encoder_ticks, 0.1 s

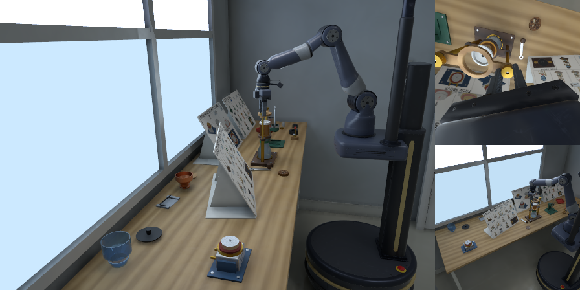R joints -18 35 72 0 72 -10, 534 156 1060, 0 0 -100, -46 89 0, 24. Torso joints 545. Base. Camera 298 1743 1420, 27 -91 -31, -96 -28 -4
1843,2451,2870,2050,2871,1938,24,545,0,0,2048

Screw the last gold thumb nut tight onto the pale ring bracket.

1843,2451,2868,2050,2873,2004,0,545,0,0,2048
